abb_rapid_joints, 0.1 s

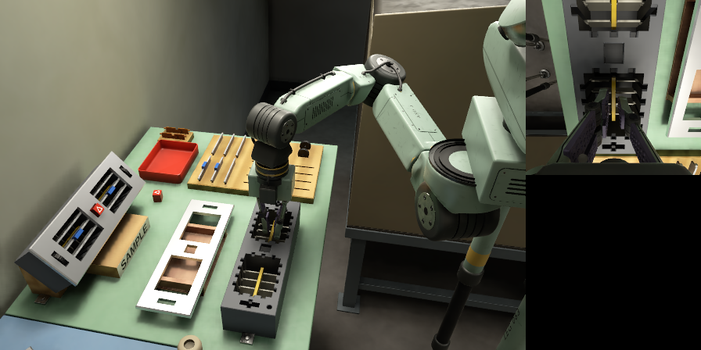R joints 70 102 -72 131 110 -95 -26, 564 -13 44, 0 0 -100, 100 0 0, 13. Torso joints 584. Base. Camera 428 666 706, 18 -78 -61, -98 -21 -2
MoveAbsJ [70.5,101.9,-72.4,131.3,110.5,-95.0,-26.4], vmax, fine, tool0;
g_MoveTo 13.0;
Set_torso [583.9];
Set_base [0.0,0.0,0.0];

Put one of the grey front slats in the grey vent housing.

MoveAbsJ [70.4,103.2,-69.8,129.5,113.1,-96.6,-27.2], vmax, fine, tool0;
Set_torso [585.6];
Set_base [-0.1,0.0,0.0];
